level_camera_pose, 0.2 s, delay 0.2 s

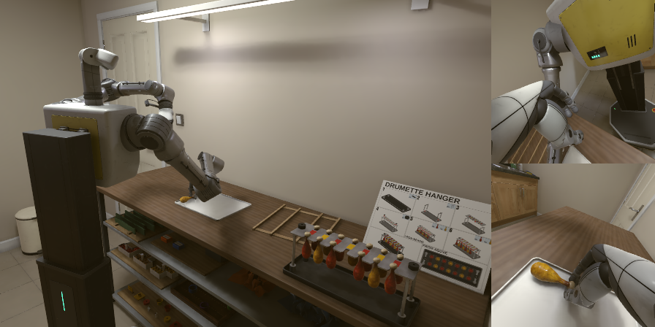R -283 670 1688, -18 96 -22, -77 0 64, 6, tips 16 33 134, 17 65 136, 7 47 73, -11 44 64. L -373 303 1456, 0 100 0, -26 0 96, 35, tips 14 -25 134, 25 -77 136, 7 -76 135, -11 -44 71. Base. Camera 691, 0 27 96, 100 -2 0
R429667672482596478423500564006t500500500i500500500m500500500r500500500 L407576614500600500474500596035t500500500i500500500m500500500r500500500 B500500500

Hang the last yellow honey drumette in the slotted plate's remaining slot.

R429660671507599510423499564000t500509497i501493498m500500496r500501497 Lr500500499
